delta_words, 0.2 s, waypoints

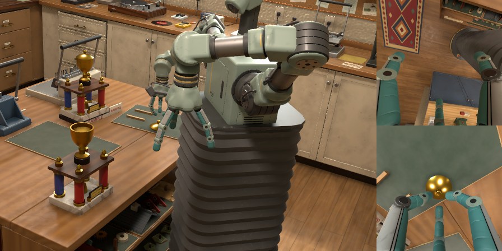R -51 926 2164, 0 100 0, 4 0 -100, 29, tips 0 -23 147, 20 11 146, -19 11 147. L 31 563 1159, 0 100 0, -27 0 96, 142, tips 0 82 147, 71 -41 147, -71 -41 147. Base. Camera 1019, 4 41 91, 100 -9 0

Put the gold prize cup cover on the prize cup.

R near 3 open 1t500500500i500500500m500500500 L right 0 tipaway 0 B500500500
